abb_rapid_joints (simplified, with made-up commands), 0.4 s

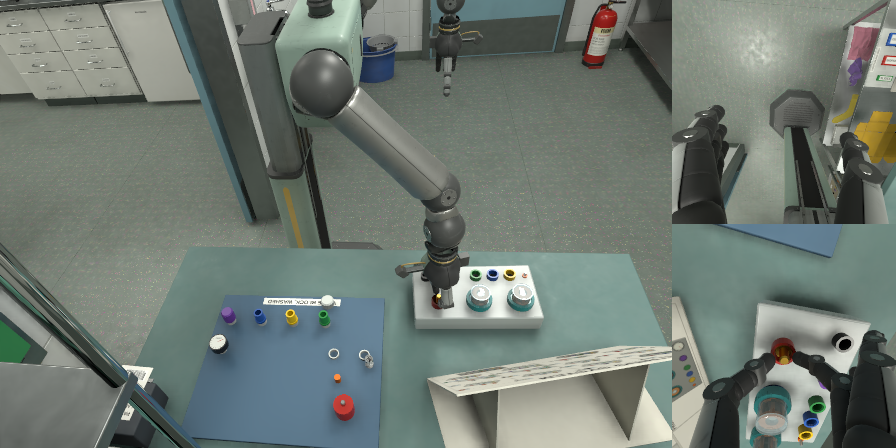R joints -17 126 -28 112 -34 19 9, 356 -548 84, 0 4 -100, -33 94 4, 19, tips 0 -19 145, 23 91 139, 0 17 146, -23 84 142. L joints 129 39 -110 135 -73 26 -86, 380 155 236, 0 0 -100, 0 -100 0, 126, tips 0 76 145, 23 -74 147, 0 -74 147, -23 -74 147. Torso joints 770. Base. Camera 312 -1157 945, -19 68 -71, 98 14 -12
T_ROB_R: MoveAbsJ [-16.7,126.2,-27.6,112.1,-33.8,19.2,8.6], v10, fine, tool0;
T_ROB_R: g_MoveTo 18.8;
T_ROB_R: Set_thumb [0.0,-19.1,144.7];
T_ROB_R: Set_index [23.0,91.0,138.7];
T_ROB_R: Set_middle [0.0,17.4,146.4];
T_ROB_R: Set_ring [-23.0,84.2,142.0];
T_ROB_L: MoveAbsJ [129.5,38.8,-109.7,134.6,-72.8,25.7,-85.6], v10, fine, tool0;
T_ROB_L: g_MoveTo 126.1;
T_ROB_L: Set_thumb [0.0,75.7,144.9];
T_ROB_L: Set_index [23.0,-74.0,146.6];
T_ROB_L: Set_middle [0.0,-74.0,146.6];
T_ROB_L: Set_ring [-23.0,-74.0,146.5];
Set_torso [770.0];
Set_base [0.0,0.0,0.0];

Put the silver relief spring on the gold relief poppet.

T_ROB_R: MoveAbsJ [-13.9,127.5,-29.1,112.9,-34.4,20.7,9.0], v40, fine, tool0;
T_ROB_R: g_MoveTo 31.0;
T_ROB_R: Set_thumb [0.0,-25.6,144.7];
T_ROB_R: Set_index [23.0,100.2,131.3];
T_ROB_R: Set_middle [0.0,23.7,146.3];
T_ROB_R: Set_ring [-23.0,101.5,130.1];
T_ROB_L: MoveAbsJ [129.5,38.9,-109.7,134.6,-72.8,25.7,-85.6], v10, fine, tool0;
